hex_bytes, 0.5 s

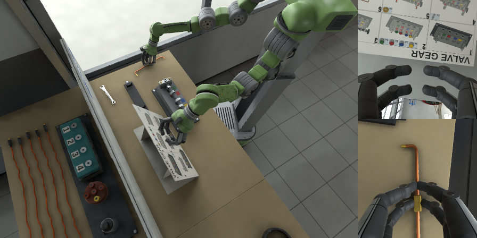R -189 1097 996, -33 90 -28, -65 0 76, 0, tips 19 -6 145, 18 5 145, -18 12 146, -18 -12 146. L -26 791 321, -58 75 -33, 56 7 -83, 17, tips 19 17 131, 18 -17 131, -18 -16 130, -18 17 131. Base. Camera 1119, 3 89 46, 100 -3 0

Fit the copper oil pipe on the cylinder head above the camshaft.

8CB78766C81F841781FF780081D7EF8007D57E08007C87DF8008357E07FF7FC803800800800DBB800800800800800800800800800800800800800800800
